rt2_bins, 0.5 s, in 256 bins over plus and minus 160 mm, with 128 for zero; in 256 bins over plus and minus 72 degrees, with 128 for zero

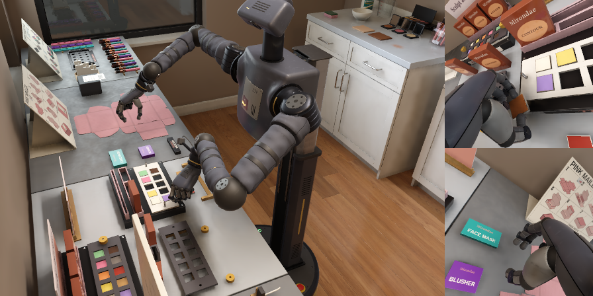R 470 -400 162, 0 0 -100, 98 -18 0, 42, tips 15 18 124, 23 75 126, 6 75 126, -10 41 66, -21 39 59. L 403 49 51, -1 0 -100, -91 -42 1, 16, tips 17 -25 106, 18 -68 107, 6 -44 65, -10 -42 58, -22 -41 52. Base. Camera 726 1104 1019, -34 -75 -56, -91 41 1

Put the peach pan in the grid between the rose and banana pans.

0 128 128 128 128 128 128 143 128 128 128 128 128 128 128 128 128 128 128 128 128 128 128 171 46 128 128 128 97 253 128 128 128 128 128 128 128 128 128 128 128 128 128 128 128 128 128 128
